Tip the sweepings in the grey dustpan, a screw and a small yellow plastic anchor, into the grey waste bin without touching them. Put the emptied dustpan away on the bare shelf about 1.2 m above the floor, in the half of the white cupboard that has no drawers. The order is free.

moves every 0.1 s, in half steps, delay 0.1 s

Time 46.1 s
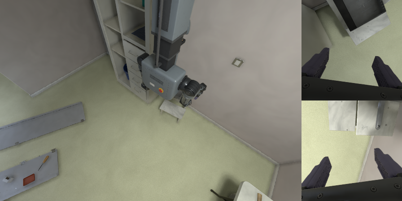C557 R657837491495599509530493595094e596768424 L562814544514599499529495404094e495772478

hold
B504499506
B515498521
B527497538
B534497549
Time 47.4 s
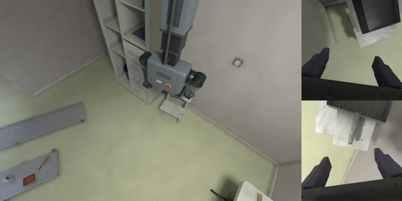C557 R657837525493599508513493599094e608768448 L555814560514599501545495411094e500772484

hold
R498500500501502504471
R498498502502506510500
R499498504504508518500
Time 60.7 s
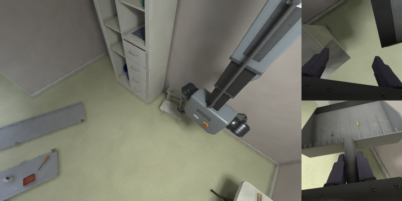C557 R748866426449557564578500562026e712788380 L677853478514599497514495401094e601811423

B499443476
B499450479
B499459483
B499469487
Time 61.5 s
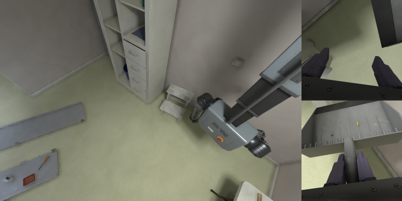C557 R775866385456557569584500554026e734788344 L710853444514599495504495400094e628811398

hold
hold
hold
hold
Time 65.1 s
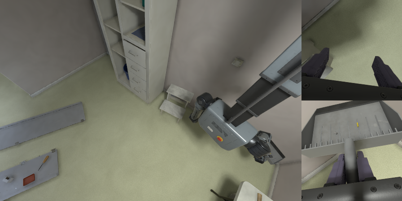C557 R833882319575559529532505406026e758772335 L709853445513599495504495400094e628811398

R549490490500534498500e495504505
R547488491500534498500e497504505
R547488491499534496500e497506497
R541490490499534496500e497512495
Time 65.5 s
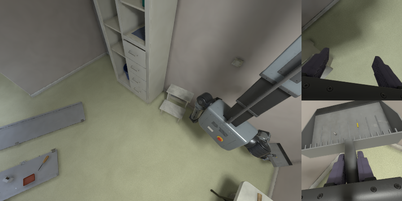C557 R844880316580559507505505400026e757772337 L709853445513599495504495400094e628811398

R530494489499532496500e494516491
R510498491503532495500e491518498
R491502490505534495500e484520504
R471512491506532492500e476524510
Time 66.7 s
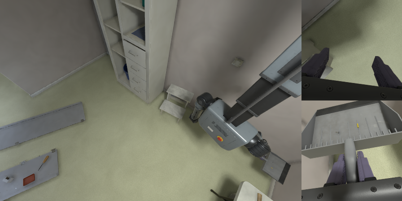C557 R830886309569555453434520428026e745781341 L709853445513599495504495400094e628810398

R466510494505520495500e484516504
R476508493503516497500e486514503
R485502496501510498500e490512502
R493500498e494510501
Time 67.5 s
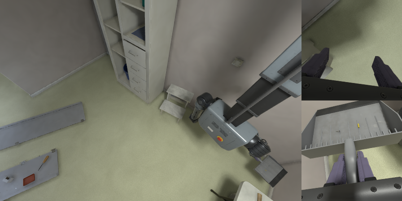C557 R821889306561555443422526442026e742784342 L709853445514599495504495400094e628811398

R500498500
R498498499
R492502492499504496500
R481506482500506492500e484510502
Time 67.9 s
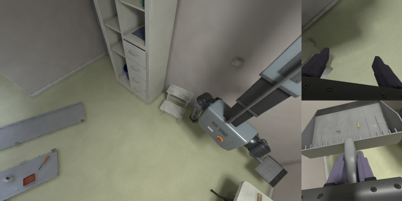C557 R821889306561555443422526442026e742784342 L709853445514599495504495400094e628811398

R468510469502508489500e475514506
R458514461503512487500e470516503
R447518449504516485500e465522498
R438524441506520482500e463526492
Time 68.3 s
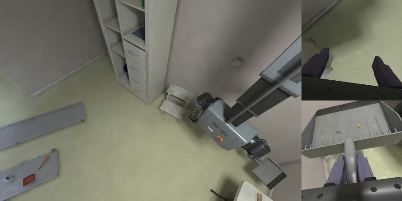C557 R814892300560553440421533449026e738787342 L709853445514599495504495400094e628811398

R431526434507522480500e469528481
R430526431509520479500
R439524428510520481500
R458520430513520485500
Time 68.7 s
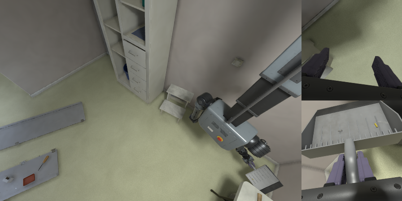C557 R799898287557549435419547464026e731792339 L709853445513599495504495400094e628811398

R487510429520518489500e517498486
R512500429525514494500e537484491
R527492432526510498500e552474487
R528490438527508502500e557470482
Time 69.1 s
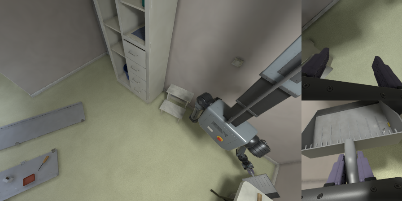C557 R795901271553556436420558484026e735793335 L709853445513599495504495400094e628811398

R521488443529504508500e555466483
R519484450529500511500e553466479
R517480453528498512500e551468473
R517478453526498514500e549472464
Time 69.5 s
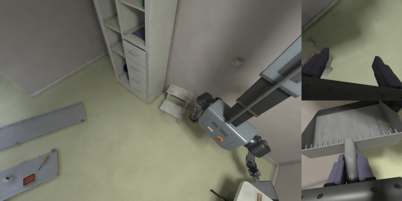C557 R800899259547573450416555501026e748785331 L709853445514599495504495400094e628811398

R517478451527496516500e543476455
R519476450528494514500e537482442
R517474453526494514500e532488435
R517474459522494515500e527492432
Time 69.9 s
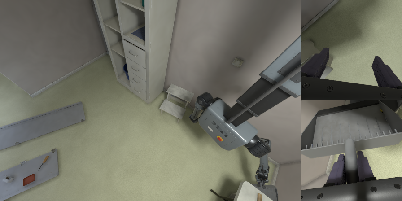C557 R804895248539587470410543509026e758780320 L709853445514599495504495400094e628810398

R517478467519492512500e519494434
R512482474515492511500e510498440
R509484479513494509500e506498449
R509486486510496506500e506498457
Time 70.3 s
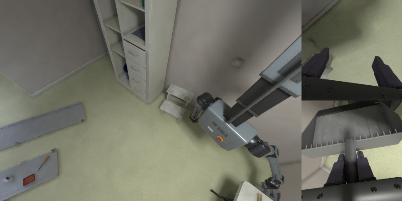C557 R807890241530594488406532511026e762778305 L709853445514599495504495400094e628810398

R507488488507496504500e504498464
R506490490505496505500e503500468
R502494493e502500481
Re499502494
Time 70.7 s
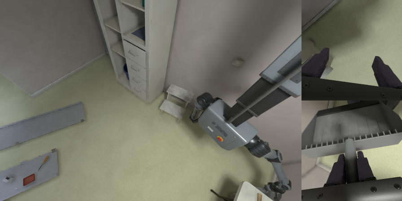C557 R809888238526597496404526510026e763777296 L709853445514599495504495400094e628810398

hold
R500500500500500500500
hold
hold
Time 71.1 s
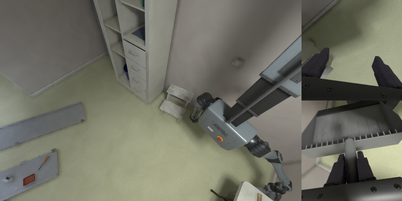C557 R809888238525597496404526510026e763777295 L709853445513599495504495400094e628810398

hold
hold
hold
hold
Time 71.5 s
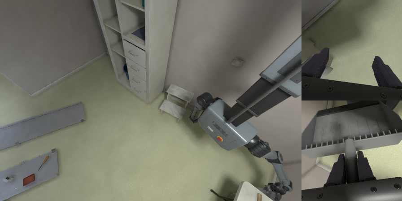C557 R809887238525597496404526510026e763777295 L709853445514599495504495400094e628810398

R499492513496496501500
R494484528492492502500
R493476547486486503500
R488470561483480504500
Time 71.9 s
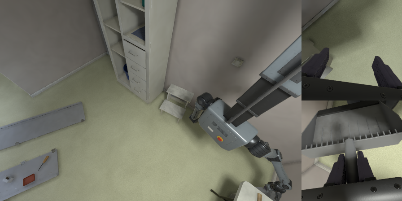C557 R808886240525597495403525506026e764776301 L709853444513599495504495400094e628810398

R485464574481476505500
R485458582479474505500e475488625
R485454584477474508500e462488624
R487452581477474508500
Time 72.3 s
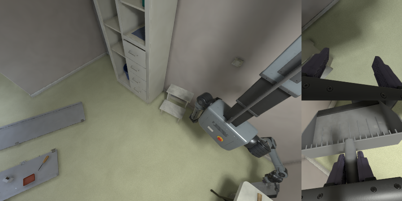C557 R805878256523596485403521486026e761773326 L709853445513599495504495400094e628810398

R490448568476474504500
R498442550476474502500
R507430521479476499500
R519416493480478494500
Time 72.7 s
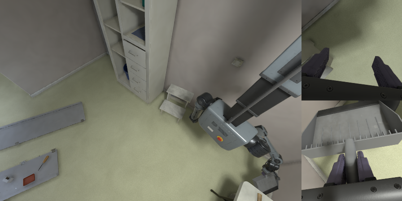C557 R802867271524593472408513464026e751769349 L709853445513599495504495400094e628811398

R528406471480480493500
R532402461481480490500
R533400459481480490500
R533400459481480490500
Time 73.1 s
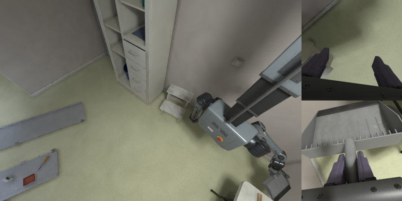C557 R808847267534587465416511447026e748765355 L709853445514599495504495400094e628811398

R533400459481480488500
R533400457481482488500
R533398459479482489500
R533398459479480489500
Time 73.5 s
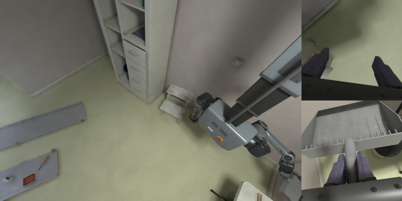C557 R815825258546579460426509434026e750762355 L709853445514599495504495400094e628811398

R534398461481480488500
R531400460481482490500
R530408464483482490500
R525420469485484489500
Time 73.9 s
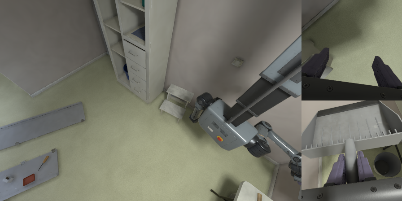C557 R822803249558569457437504422026e756758351 L709853445514599495504495400094e628811398

R519440477488490493500
R513460485491494496500
R506480492495496497500
hold
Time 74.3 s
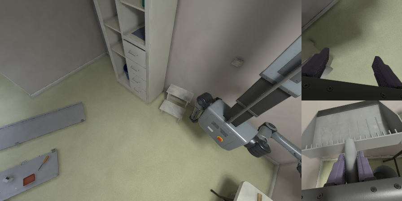C557 R826789244565563457445500417026e760756347 L709853445514599495504495400094e628811398

R500498500499500496500
hold
hold
B499501500
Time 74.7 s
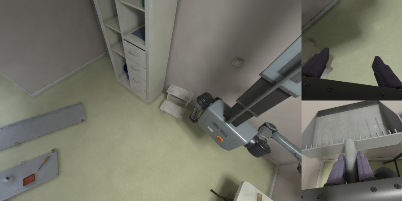C557 R826789244566562457446500416026e760756347 L709853445514599495504495400094e628811398

B496506504
B488516510
B480528517
B473538523
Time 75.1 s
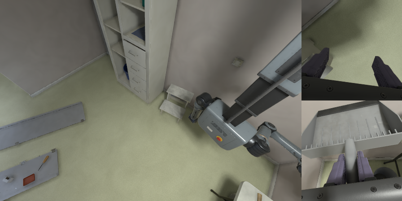C557 R825788247566562458447500415026e757756350 L706853446514599495505495400094e624811399

B468544527
B464547529
B464547529
B467544527
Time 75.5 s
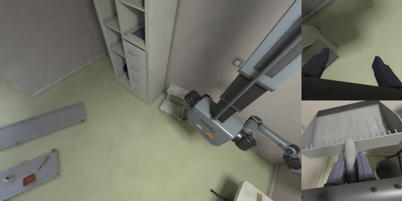C557 R810789269569562464453500411026e734756365 L674853458514599497513495401094e598811403

B472538524
B478530519
B486519512
B494508505
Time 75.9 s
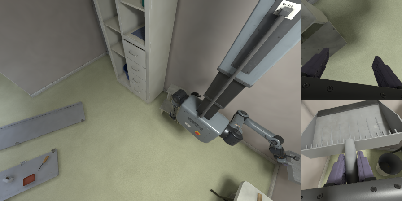C557 R793789287572563469460500408026e712756377 L644853466514599498521495402094e573811405

hold
hold
hold
hold
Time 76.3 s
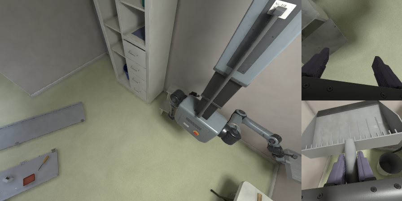C557 R793788289572562469461500408026e709756379 L642853466514599498521495402094e570811405

hold
hold
hold
hold
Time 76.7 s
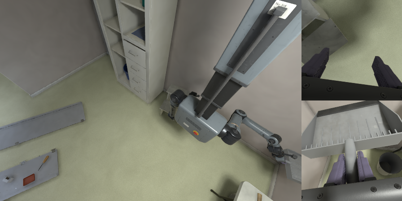C557 R792789289572562470461500408026e709756379 L642853466514599498521495402094e570811406

R500494500 L500494500
R500486500e500486500 L500486500e500486500
R500476500e500476500 L502480500e500476498
R502470500e498474500 L502476500e500470498
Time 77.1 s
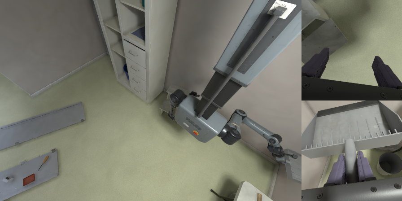C557 R792788289572562470461500408026e709754379 L642852466514599498522495402094e570810406

R500466500e498470500 L500470500e500466500
R500460500e498464500 L500462500e500460500
R500454500e500460500 L500456500e500458502
R502448500e502456500 L502450500e498460504
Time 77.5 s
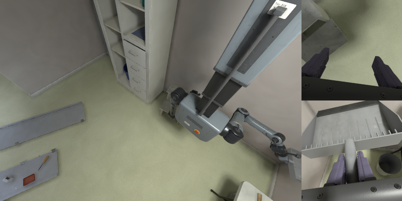C557 R792780289572562470461500408026e709747379 L642845466514599498521495402094e570802406

R502450500e502458500 L502452500e498460502
R500456500e500462500 L500458500e500460500
R500458498e500464500 L500460500e500460500
R500458500e500464500 L500462500e500460500
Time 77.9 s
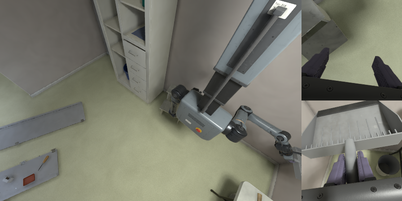C557 R792770289572563470461500408026e710737379 L642834466514599498521495402094e570793406

R500458500e498462500 L502460500e500460500
R500460500e498464500 L500462500e500460500
R500460500e498464500 L500462500e500460500
R500460500e498464500 L500462500e500460500
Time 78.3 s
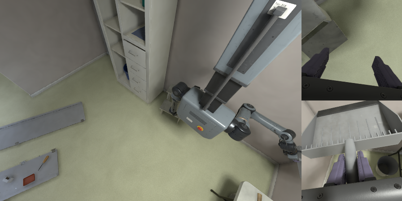C557 R792761289572562470461500408026e710728379 L642825466514599498521495402094e570785406

R502460500e498464500 L502462500e500460500
R502458500e500462500 L502460500e500460500
R500456500e500462500 L500460500e500460500
R500458500e500464500 L500460500e500460500
